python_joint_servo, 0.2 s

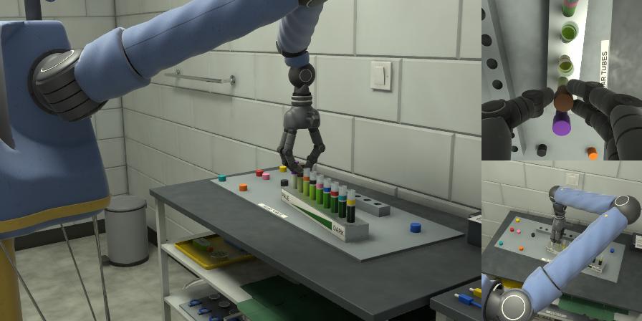R joints 121 38 -125 111 -68 17 -8, 723 -233 132, -1 0 -100, -98 22 0, 18, tips 0 -21 176, 15 16 177, -15 23 178. Torso joints 628. Camera -297 -1522 523, 52 83 -22, 84 -54 -3
arm.servo_j([2.110, 0.665, -2.176, 1.946, -1.191, 0.295, -0.139])
arm.gripper.move(0.018)
arm.move_thumb(0.000, -0.021, 0.176)
arm.move_index(0.015, 0.016, 0.177)
arm.move_middle(-0.015, 0.023, 0.178)
torso.move(0.628)

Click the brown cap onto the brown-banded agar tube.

arm.servo_j([2.120, 0.666, -2.171, 1.947, -1.201, 0.305, -0.139])
arm.gripper.move(0.042)
arm.move_thumb(0.000, -0.033, 0.176)
arm.move_index(0.015, 0.032, 0.178)
arm.move_middle(-0.015, 0.034, 0.178)
